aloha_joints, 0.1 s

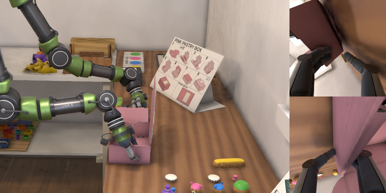R joints -9 3 93 -31 -74 -71, 587 -168 895, 46 25 -85, -11 97 23, 4, tips 0 -12 144, 12 10 145, -12 9 145. L joints 17 21 54 46 -65 -136, 617 175 906, 13 -96 -26, 53 28 -80, 29, tips 0 24 145, 12 -22 147, -12 -22 147. Torso joints 737. Base. Camera 555 -1640 1690, 4 93 -36, 100 -3 3
[0.305, 0.368, 0.951, 0.810, -1.139, -2.372, 0.23, 0.000, 0.024, 0.145, 0.012, -0.022, 0.147, -0.012, -0.022, 0.147, -0.162, 0.046, 1.623, -0.536, -1.300, -1.235, 0.03, 0.000, -0.012, 0.144, 0.012, 0.010, 0.145, -0.012, 0.009, 0.145, 0.737, 0.000, 0.000, 0.000]

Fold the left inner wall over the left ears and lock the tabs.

[0.269, 0.370, 0.933, 0.873, -1.122, -2.397, 0.27, 0.000, 0.026, 0.146, 0.012, -0.025, 0.147, -0.012, -0.025, 0.147, -0.162, 0.047, 1.619, -0.533, -1.298, -1.234, 0.00, 0.000, 0.005, 0.136, 0.012, 0.001, 0.141, -0.012, -0.011, 0.134, 0.737, 0.000, 0.000, 0.000]
